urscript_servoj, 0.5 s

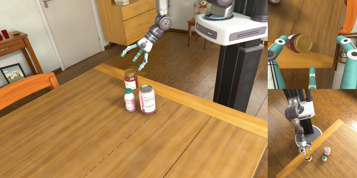R joints -2 53 128 -48 59, 509 17 148, 73 2 -68, 38 -85 37, 106, tips 0 -60 123, 52 30 123, -52 30 123. Torso joints 708. Camera 643 865 563, -12 -82 -56, -97 22 -12
servoj([-0.0351, 0.9293, 2.2387, -0.8439, 1.0381])
rq_move(29)
set_thumb([0.000, -0.060, 0.123])
set_index([0.052, 0.030, 0.123])
set_middle([-0.052, 0.030, 0.123])
set_torso([0.708])

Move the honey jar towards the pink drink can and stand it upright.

servoj([-0.0439, 1.0666, 2.0497, -0.7057, 1.0422])
rq_move(28)
set_thumb([0.000, -0.059, 0.123])
set_middle([-0.051, 0.030, 0.123])
